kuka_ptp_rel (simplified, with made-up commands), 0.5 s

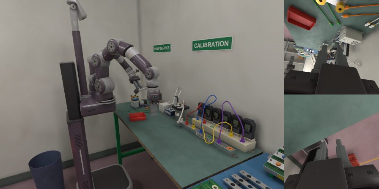R joints 58 -4 53 81 0 50 -41, 254 -496 200, 0 0 -100, -29 -96 0, 23. L joints 18 2 55 81 -127 -60 -130, 444 151 209, 17 -68 -72, 97 24 0, 23. Torso joints 710. Base. Camera -141 -1259 533, 39 89 -25, 91 -41 -5

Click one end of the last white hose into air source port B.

L: PTP_REL {A1 -3.38, A2 15.80, A3 -6.63, A4 -14.48, A5 -0.71, A6 -2.22, A7 5.45}
